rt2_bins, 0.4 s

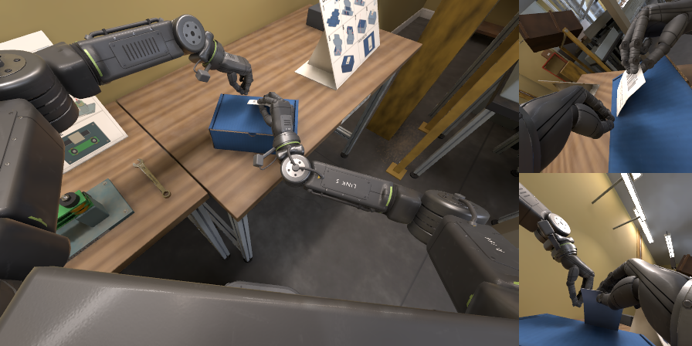R 566 45 146, 77 57 -28, 45 -17 88, 0, tips 12 34 104, 19 43 105, 5 45 105, -8 35 50, -18 34 45. L 641 105 127, 12 -10 -99, -41 90 -14, 0, tips 12 -35 103, 18 -43 105, 4 -41 105, -11 -42 102, -23 -44 92. Base. Head 6 57. Camera 124 7 511, 53 5 -84, 10 -99 0

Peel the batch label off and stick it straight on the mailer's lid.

0 120 128 109 128 128 128 255 128 128 128 128 128 128 128 128 128 128 128 128 128 128 128 126 112 124 128 128 128 255 128 128 129 128 128 128 128 128 128 128 128 128 128 128 128 128 128 128 128 128
